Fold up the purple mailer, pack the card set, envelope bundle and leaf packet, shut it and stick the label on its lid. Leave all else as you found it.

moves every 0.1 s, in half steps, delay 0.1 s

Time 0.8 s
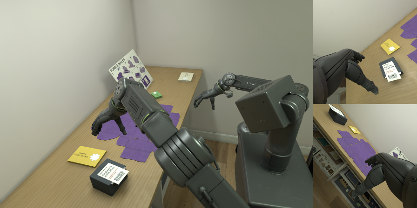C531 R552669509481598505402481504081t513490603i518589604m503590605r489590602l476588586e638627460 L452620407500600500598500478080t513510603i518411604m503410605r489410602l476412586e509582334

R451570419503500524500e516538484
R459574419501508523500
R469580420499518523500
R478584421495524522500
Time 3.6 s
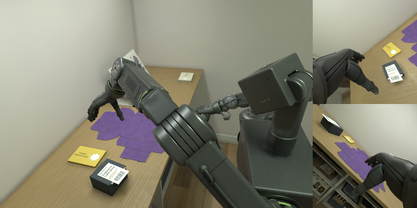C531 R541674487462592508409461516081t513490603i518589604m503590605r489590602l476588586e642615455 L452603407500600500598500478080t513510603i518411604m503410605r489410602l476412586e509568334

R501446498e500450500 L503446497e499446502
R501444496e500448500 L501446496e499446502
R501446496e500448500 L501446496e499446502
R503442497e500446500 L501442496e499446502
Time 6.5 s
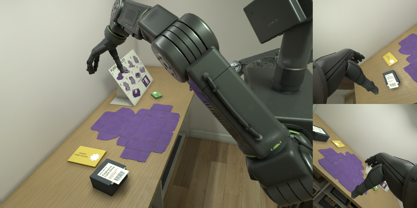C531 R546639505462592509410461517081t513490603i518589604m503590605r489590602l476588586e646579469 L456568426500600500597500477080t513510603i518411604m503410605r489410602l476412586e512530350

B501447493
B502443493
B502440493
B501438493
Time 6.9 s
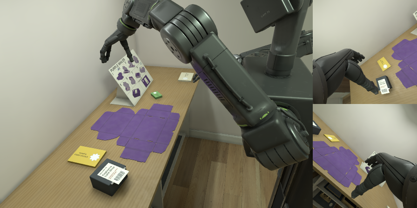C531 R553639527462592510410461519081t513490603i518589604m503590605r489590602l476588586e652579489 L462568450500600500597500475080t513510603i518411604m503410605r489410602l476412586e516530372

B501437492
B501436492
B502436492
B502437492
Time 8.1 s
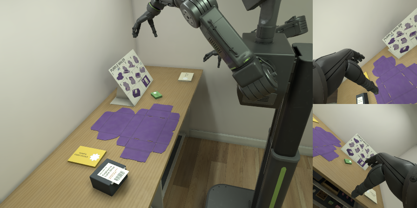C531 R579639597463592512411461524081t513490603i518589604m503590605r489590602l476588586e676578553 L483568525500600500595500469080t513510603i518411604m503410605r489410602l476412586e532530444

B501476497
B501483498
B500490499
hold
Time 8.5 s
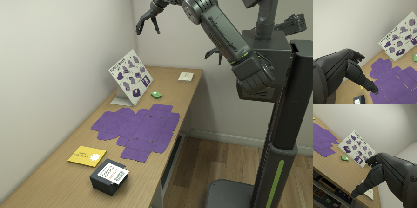C531 R582639606463592512412461525081t513490603i518589604m503590605r489590602l476588586e679578563 L486568536500600499595500469080t513510603i518411604m503410605r489410602l476412586e535530455

hold
hold
hold
hold
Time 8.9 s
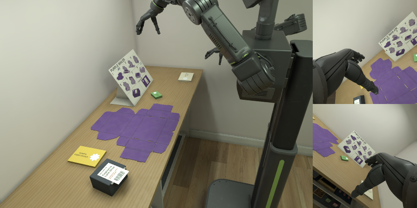C531 R583639606463592512411461525081t513490603i518589604m503590605r489590602l476588586e680578564 L486568535500600500595500469080t513510603i518411604m503410605r489410602l476412586e535530456

hold
hold
hold
L502498494
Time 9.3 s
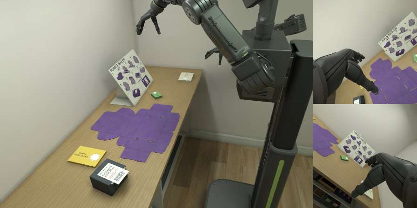C531 R583639606463592512411461525081t513490603i518589604m503590605r489590602l476588586e680578564 L486568536500600499595500469080t513510603i518411604m503410605r489410602l476412586e535530457

Lt508496501i500497499m500499500
Lt533475500i501490495m500490498r500496499l500499500
Lt549450488i503477486m500480495r498486494l498496498
Lt539430470i504473480m500469486r497481490l494490493
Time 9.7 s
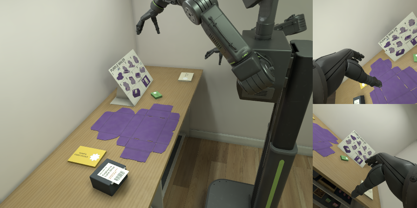C531 R583639606463592512411461525081t513490603i518589604m503590605r489590602l476588586e680578564 L486568536500600500595500469079t535497605i518405602m503404604r489407601l476412586e535530457

Lt504427461m500473484r497479487l491486488
Lt484450470i502491491m500487490r498487491
Li501496496m500493493r499490492l496495494
Li501499498r499494493l498498497
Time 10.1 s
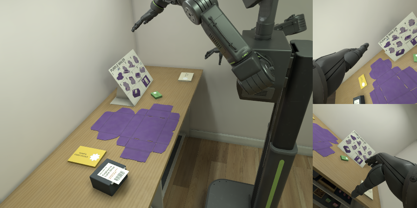C531 R583639606463592512411461525081t513490603i518589604m503590605r489590602l476588586e680578564 L486568536500600500595500469026t554418565i522383586m503375589r486384588l468399575e535530457

Lt496497499i500499499l499498498
Rt508504502i500503499m500501500 Lt497498500i500498497r500500499l499498498
Rt534525500i501510495m500509498r500504499l500501500 Lt498499500i500497497r500501500
Rt549550488i503523486m500520495r498514494l497504498 Li500500499r500497496
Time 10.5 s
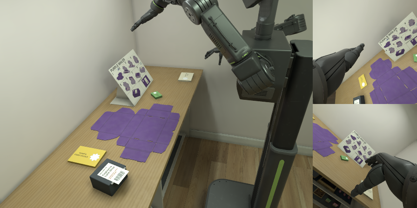C531 R583639606463592512411461525081t518492604i518591604m503590605r489590602l476588586e680578564 L486568536500600500595500469024t547413563i522381584m503372586r486382586l466397572e535530457

Rt539570470i504527480m500531486r497519490l494510493 Li500500499
Rt504573461m500527484r497521487l491514488 Li500499498
Rt485550470i502509491m500514490r498513491l493510490
Rt481525486i501504496m500507493r499510492
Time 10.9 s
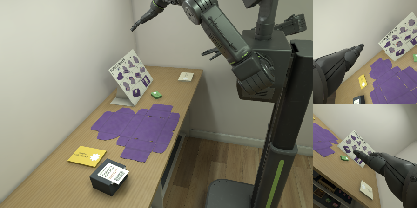C531 R583639606463592512411461525035t564572570i521616587m503624591r486613590l469599577e680578564 L486568536500600500595500469024t546413563i522381582m503372586r486381585l466397572e535530457

Ri501501498m501504496r499507493
Rl499502497
Rt498501500i500502497m500501499 L504502499503500499500
Rt498501500i500503496 L513514513509500490500r500501500
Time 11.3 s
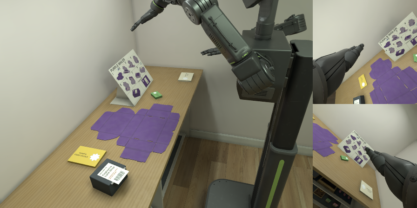C531 R583639606463592512411461525024t548587563i522617585m504629586r485621583l467602573e680578564 L486568536500600500595500469024t546413563i522380581m503372586r486381585l466397572e535530457

Rl500501499 L530534535523502474500r499498497
L553552562540502454500
L581564588559498431500
L606560607573492406500
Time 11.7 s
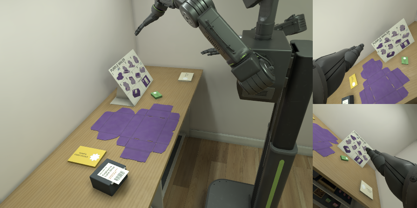C531 R583639606463592512411461525025t547587563i522620581m503629586r485622582l466603571e680578564 L491574543515598513594490467024t546413563i522380581m503372586r485381586l466397572e532532457

Rt501500500 L626538617586482381500r500497496
L628500616592468354500
Rt499500500 L610456601594454324500
Rt498501500 L564412576588442295500
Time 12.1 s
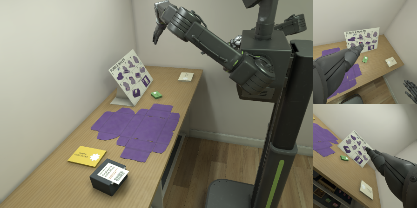C531 R583639606463592512411461525025t548587562i522620581m503629586r485622582l466603571e680578564 L512578563563555554577449462024t546413563i522380581m503372586r485381585l466397572e521544456

Rt497501500 L494386538582436270500
Rt496502500 L409388495572432250500
Rt499500500 L327424449561432232500
Rt501500500 L263490407554438221500
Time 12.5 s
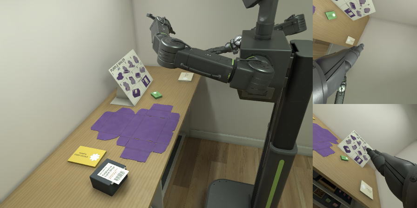C531 R583639606463592512411461525024t545588563i522620581m503629586r485622582l466603571e680578564 L511558571538448577499417444024t546413563i522380581m503372586r485381585l466397572e509567451

L232572367551444218500r500501500
L238658338550450220500r500498497
Rt501500500 L272728315550454228500e534698416
L324776301550454245500
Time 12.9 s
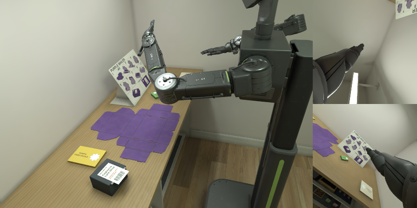C531 R583639606463592512411461525024t546588562i522620581m503629586r485622582l466603571e680579564 L466569551425463555442497418024t546413563i522380581m503372586r486382586l466397572e505598440

L364810274540444271500e565660397
L398828241518434304500e575636388
Rt499500500 L438824216496436332500e580610379
L484796217486444358500e581584383
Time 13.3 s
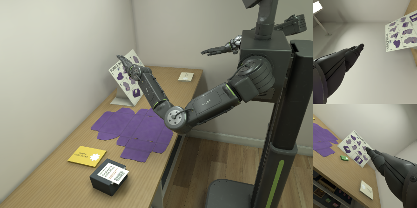C531 R583639606463592512411461525025t547587562i522620581m503629586r485622582l466603571e680579564 L443620515426560531508553415024t546413563i522380581m503372586r486381585l466397572e513625424

Rt501500500 L524748241483454381500e577562393
Rt499501500 L550692278484466402500e568542409
L558640323488474422500e555526428
Rt501500500 L553594370492482442500e541514446
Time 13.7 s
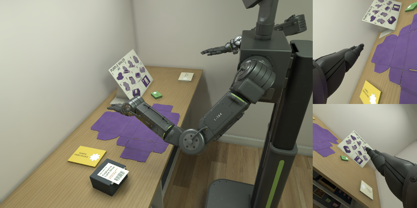C531 R583639606463592512411461525025t547587562i522620581m503629586r485622582l466603571e680579564 L447660475474596512555525420024t546413563i522380581m503372586r486381585l466397572e526637407

Rt501500500 L540556416494488462500e526508464
L523528455
L511512480
Rt499500500
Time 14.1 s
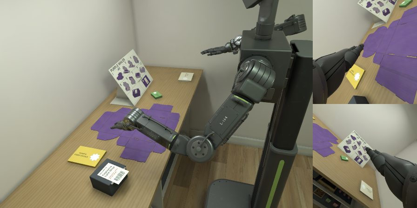C531 R582639606463592512411461525025t548587562i522620581m503629586r485622582l466603571e680579564 L453670461494600508563510423024t546413563i522380581m503372586r486381585l466397572e531639399

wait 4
L503498499
L503496497
hold
Lr500501500
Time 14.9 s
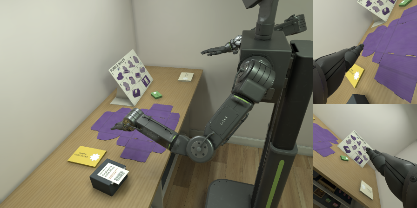C531 R582639606463592512411461525025t547587562i522620581m503629586r485622582l466603571e680579564 L453670460494600507564509423024t546413563i522380581m503372586r486381585l466397572e531639399

Lr500498497
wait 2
Re497494503
Re496482505
Re493472508
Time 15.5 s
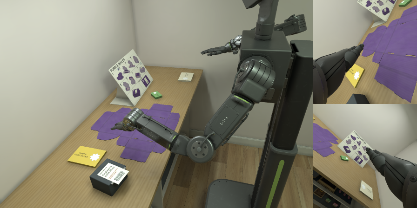C531 R582639606463592512411461525025t547587562i522620581m503629586r485622582l466603571e680579564 L454670460494600507564509423024t546413563i522380581m503372586r486381586l466397572e531639399

Re487470513
hold
Re488478511
hold
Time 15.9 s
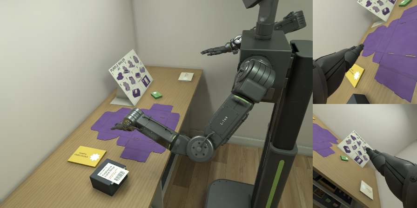C531 R582639606463592512411461525025t547587562i522620581m503629586r485622582l466603571e678574566 L454670460494600507564509423024t546413563i522380581m503372586r486381585l466397572e531638399

hold
hold
hold
hold
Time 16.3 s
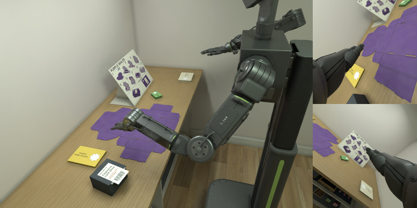C531 R582639606463592512411461525025t547587562i522620581m503629586r485622582l466603571e678572566 L454670460494600507564509423024t546413563i522380581m503372586r486381585l466397572e531638399

R468518481499494497500 L503542499
R436538464497490495500 L503584499
R404554452498486493500 L503624499
R392560452499484491500 L500630500502500501500
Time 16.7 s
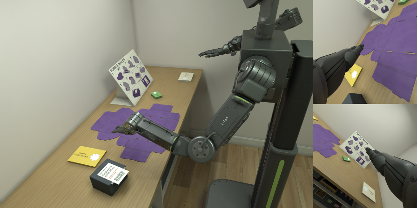C531 R577642603464593510410462522025t547587562i522620581m503629586r485622582l466603571e675572571 L454677460494600507564509423024t546413563i522380581m503372586r486381585l466397572e532640400

R386562456497482491500 L501606498
R385562460497482489500 L503568499
R384562464497482489500 L503532497
R383562466498484487500 Lr500501500
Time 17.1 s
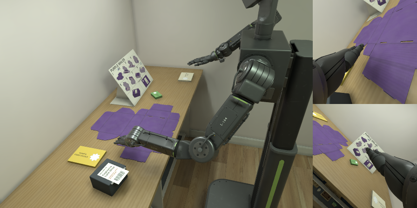C531 R559652597469595506406468514025t547587562i522620581m503629586r485622582l466603571e656572589 L453693461494600508563510423024t546413563i522380581m503372586r486381585l466397572e535643404

R382564469498484487500 Lr499498497
R381566471498484487500
R381566471497484489500
R383564472499482491500
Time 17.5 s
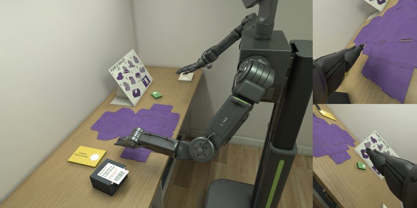C531 R540663592476597502403476506025t547587562i522620581m503629586r485622582l466603571e636582600 L454694460494600508563510423024t546413563i522380581m503372586r485381586l466397572e535644404

R384562470498482493500 Lr500497496
R382562468500480494500e398614491
R381564465503480492500
R384564464503478492500
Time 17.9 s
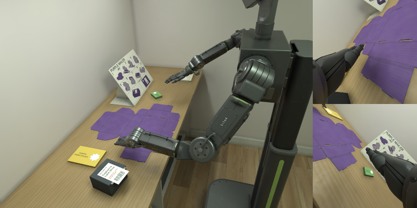C531 R522674587481598498402481497025t547587562i522620581m503629586r485622582l466603571e622603601 L454694460494600508563510423024t546413563i522380581m503372586r485381585l466397572e535644404

R386566462503478492500
R389568461503478492500
R394572459505478491500
R400570459505480491500
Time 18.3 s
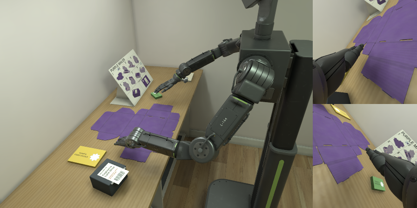C531 R504686581487599496402487485025t547587562i522620581m503629586r485622582l466603571e603615597 L454694460494600508564510423024t546413563i522380581m503372586r485381585l466397572e535644404

R428550470
R459526484503492497500
Lr500501500
Lr500498497
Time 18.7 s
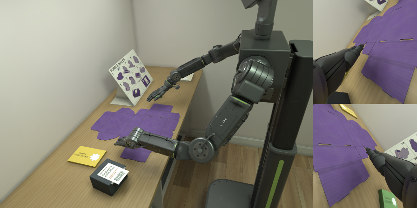C531 R493694576492600497403491477025t547587562i522620581m503629586r485622582l466603571e587622590 L453694460494600508563510423024t546413563i522380581m503372586r485381585l466397572e535644404

R502496501501500503500
hold
hold
hold
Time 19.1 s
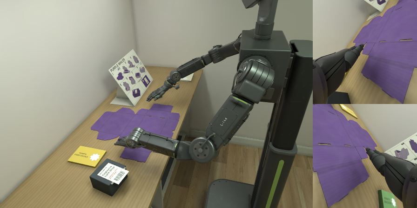C531 R492694576491600497403490477025t547587562i522620581m503629586r485622582l466603571e586622589 L454694460494600508564510423024t546413563i522380581m503372586r486381586l466397572e535644404

Re502512494
Re509528486
Re514546477
Re517558468
R502500501e518564459
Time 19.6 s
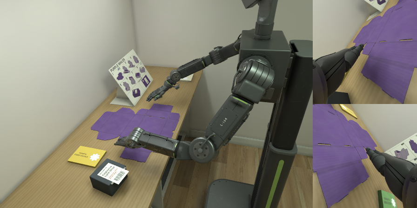C531 R492694576491600497403490477025t547587562i522620581m503629586r485622582l466603571e588625588 L454694460494600508563510423024t546413563i522380581m503372586r486381585l466397572e535644404

Re516566453
Re511566447
Re507564441
Re502562435
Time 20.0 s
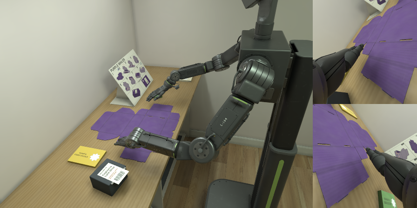C531 R492694576491600497403490476025t547587562i522620581m503629586r485622582l466603571e591635581 L454694460494600508564510423024t546413563i522380581m503372586r486381585l466397572e535644404

Re496558429
Re490552427
hold
Re492520466
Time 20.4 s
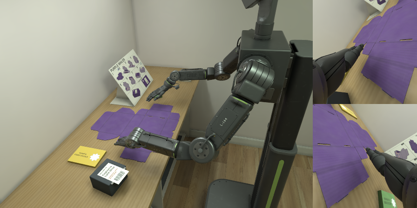C531 R492694576491600497403490476025t547587562i522620581m503629586r485622582l466603571e591645571 L454694460494600508563510423024t546413563i522380581m503372586r485381585l466397572e535644404

hold
R502498501
hold
Lr500501500
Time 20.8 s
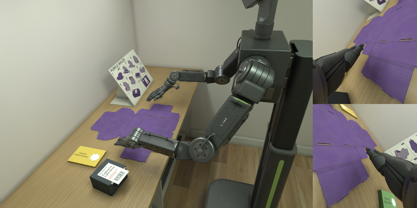C531 R492694576491600497403490477025t547587562i522620581m503629586r485622582l466603571e590647567 L454694460494600508563510423024t546413563i522380581m503372586r485381585l466397572e535644404

L502500501r500498497
R502510501503500492500 L503512499493500496500
R500526500506500483500 L501528498487500489500
R500540500506500475500 L501542498480500483500
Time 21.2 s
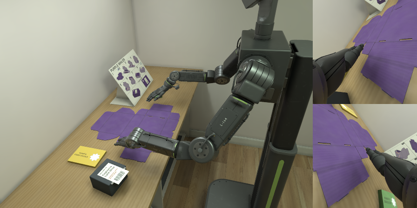C531 R493695576492600498403492477025t547587562i522620581m503629586r485622582l466603571e590647567 L454695460495600506564508423024t546413563i522380581m503372586r486381586l466397572e535644404

R500546500507500473500 L500546500478500482500
R500536500507500479500 L500534500484500486500
hold
L503504499
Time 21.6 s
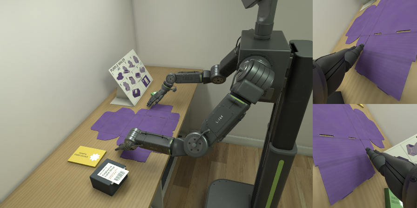C531 R492702577506600501403506477025t547587562i522620581m503629586r485622582l466603571e584645566 L454702460504600496564494423024t546413563i522380581m503372586r486381586l466397572e531642410

hold
hold
hold
hold
hold
